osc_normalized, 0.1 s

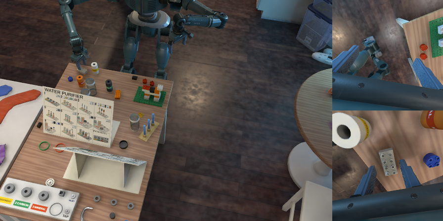R 480 -337 60, 1 0 -100, 96 -29 1, 48. L 347 277 242, 0 0 -100, 83 -56 0, 110. Base. Camera 1796 447 1567, -58 -9 -81, -20 98 4

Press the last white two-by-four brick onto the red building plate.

[0.003, -0.002, -0.028, 0.000, 0.000, 0.000, 0.13, 0.000, 0.000, 0.000, 0.000, 0.000, 0.000, -1.00, 0.000, 0.000, 0.000]
